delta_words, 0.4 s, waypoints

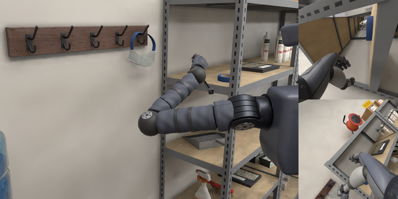R 626 -11 1257, -97 -9 24, 26 -18 95, 96, tips 15 -12 123, 21 106 124, 4 106 125, -13 107 122, -28 104 102. L 220 233 1466, -34 29 89, -68 58 -45, 37, tips 15 -21 124, 21 -73 125, 4 -73 125, -13 -74 122, -28 -76 109. Camera 730, 0 26 97, 100 -1 0

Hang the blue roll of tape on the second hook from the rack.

R right 0 L right 46 away 8 tipnear 22 cw 14 open 1t500500500i500500500m500500500r500500500l500499500
